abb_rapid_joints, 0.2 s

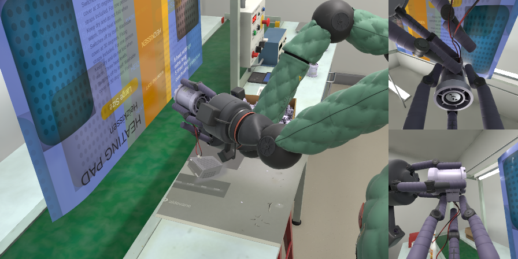R joints -23 43 23 93 140 95 -26, 562 202 485, 38 68 63, 60 -70 39, 25. L joints 13 -13 24 117 118 47 -122, 568 196 532, 88 -48 1, 42 75 -51, 48. Torso joints 231. Camera 259 896 937, 33 -78 -54, -93 -36 -5
T_ROB_R: MoveAbsJ [-22.9,42.7,22.6,93.4,140.2,95.1,-26.2], vmax, fine, tool0;
T_ROB_R: g_MoveTo 25.4;
T_ROB_L: MoveAbsJ [13.0,-12.6,23.7,116.7,118.3,46.6,-122.4], vmax, fine, tool0;
T_ROB_L: g_MoveTo 47.8;
Set_torso [230.7];

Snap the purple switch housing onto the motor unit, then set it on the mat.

T_ROB_R: MoveAbsJ [-23.4,41.9,22.2,93.5,140.7,94.5,-25.7], vmax, fine, tool0;
T_ROB_R: g_MoveTo 0.0;
T_ROB_L: MoveAbsJ [13.0,-12.6,23.8,116.8,118.2,46.5,-122.4], vmax, fine, tool0;
T_ROB_L: g_MoveTo 38.5;
